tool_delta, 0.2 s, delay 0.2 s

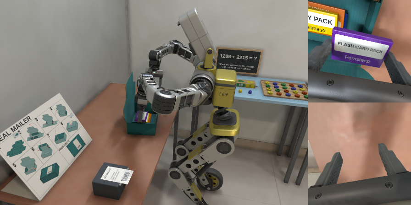R 2 667 1491, 0 100 0, -100 0 9, 66. L -68 684 1152, -14 99 0, -10 -1 -99, 94. Base. Camera 1565, 0 47 88, 100 0 0

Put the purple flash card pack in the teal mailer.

R500500500500500500500 L503415537501500498494 B500500500
